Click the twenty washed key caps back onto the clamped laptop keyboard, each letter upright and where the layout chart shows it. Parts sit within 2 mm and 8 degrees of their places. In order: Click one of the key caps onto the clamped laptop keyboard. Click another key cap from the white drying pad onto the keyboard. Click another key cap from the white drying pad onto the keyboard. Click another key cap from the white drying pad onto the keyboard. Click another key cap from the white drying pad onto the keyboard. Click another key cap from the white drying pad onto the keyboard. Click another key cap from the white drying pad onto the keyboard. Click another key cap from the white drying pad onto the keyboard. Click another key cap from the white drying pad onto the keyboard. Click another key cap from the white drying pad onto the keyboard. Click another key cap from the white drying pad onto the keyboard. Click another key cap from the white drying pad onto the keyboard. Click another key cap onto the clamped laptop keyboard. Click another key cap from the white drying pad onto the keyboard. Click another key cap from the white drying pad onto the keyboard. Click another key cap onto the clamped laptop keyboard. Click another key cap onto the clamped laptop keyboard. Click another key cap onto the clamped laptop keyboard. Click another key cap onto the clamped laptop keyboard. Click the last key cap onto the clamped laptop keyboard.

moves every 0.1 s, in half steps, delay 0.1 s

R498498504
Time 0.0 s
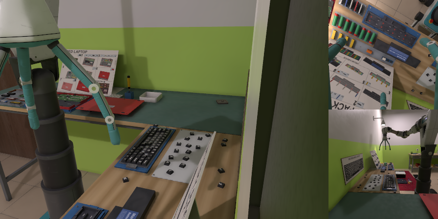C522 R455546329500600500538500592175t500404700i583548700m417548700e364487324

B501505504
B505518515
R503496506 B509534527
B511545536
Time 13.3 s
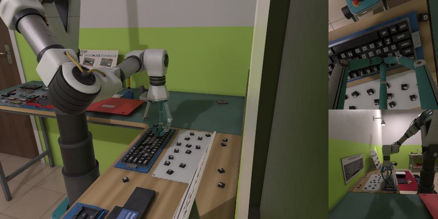C522 R492613468500600500592500539013t500486699i512506699m490506699e444543391

R580496376500468500500
R573512387500470500500
R554522415500478500500
R532520450500486500500
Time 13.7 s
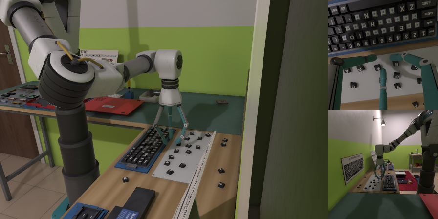C522 R503612452500600500586500551033t500477700i520511700m480512700e444535382

hold
hold
hold
hold
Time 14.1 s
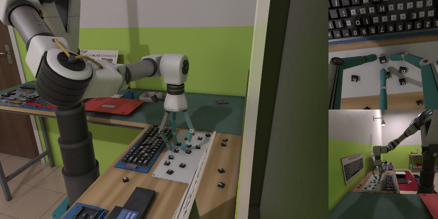C522 R507615445500600500582500557033t500477700i520512700m480512700e444533380

hold
R500512502500498498500t500506500i495497500m505497500
R500524500500496498500t500510500i491495500
R500526500t500505500i496497500m505497500
Rt500504500i496497500m505497500
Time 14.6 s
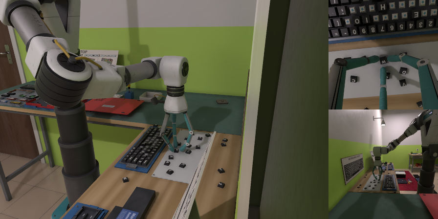C522 R507617445500600500582500557019t500485700i513508700m485509700e443534380

Rt500503499i496498499m504498499
Rt500504499m504498499
Rt500504499i496498499
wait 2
R495486505e505490495
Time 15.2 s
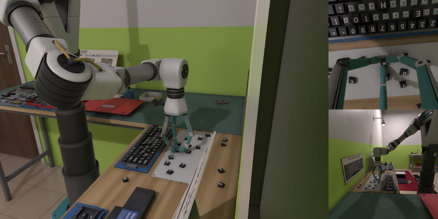C522 R507618445501600500581499558014t500487699i512507699m487507699e443534381

R491472513500502502500
R478460539500508500500m504497499
R464460571500512500500
R446466605500518500500
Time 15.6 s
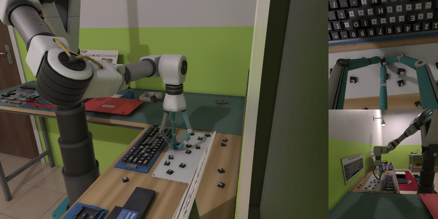C522 R506615448500600500583500556014t500487699i511507699m488507700e444533380

R436474624500522500500
R434490627498524502500
R441504614498522500500
R457516582500516500500
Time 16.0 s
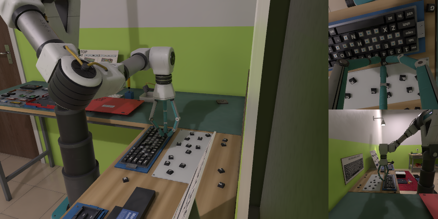C522 R496611466500600500589500546014t500487699i511507699m488507700e446538388

R474522549
R486518522
hold
hold
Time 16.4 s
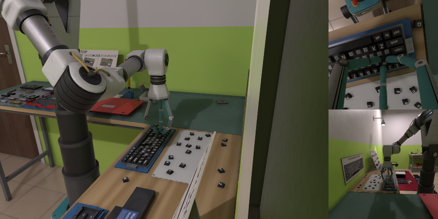C522 R492615474500600500591500542014t500487699i511507699m488507700e446544395

hold
hold
Rt500502500i497498499m503498499
Rt500501500i499499500m501499500
Rt500499500i501500500m499500500
